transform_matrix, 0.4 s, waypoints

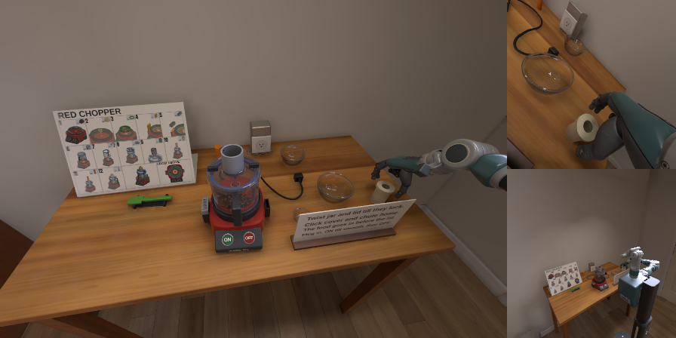R 515 -516 83, 1 0 -100, 98 22 1, 73, tips 15 3 125, 23 91 125, 6 91 125, -10 40 66, -21 39 59. Base. Camera 135 -19 556, 74 -11 -67, -15 -99 0
matrix: -0.218 0.976 0.013 0.515 0.976 0.218 -0.002 -0.516 -0.005 0.012 -1.000 0.083; gripper: 0.073; thumb: 0.015 0.003 0.125; index: 0.023 0.091 0.125; middle: 0.006 0.091 0.125; ring: -0.010 0.040 0.066; little: -0.021 0.039 0.059
base: 0.000 0.000 0.000

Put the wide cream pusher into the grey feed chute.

matrix: -0.218 0.976 0.013 0.514 0.976 0.218 -0.002 -0.515 -0.005 0.012 -1.000 0.073; thumb: 0.015 0.002 0.125; index: 0.024 0.091 0.125; little: -0.021 0.038 0.059
